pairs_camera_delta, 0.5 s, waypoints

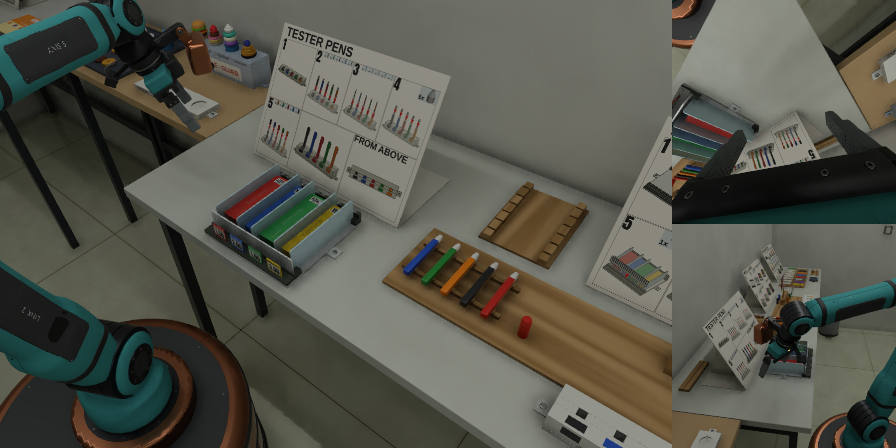R -307 -236 1115, 40 57 72, -34 -63 70, 110. Base. Camera 734, -5 -73 -68

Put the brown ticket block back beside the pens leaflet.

position x=-23 y=+43 z=-61 rotation rx=-0.4 ry=+0.1 rz=+0.2 | base forward=+0 left=+1 turn_left=+0.0
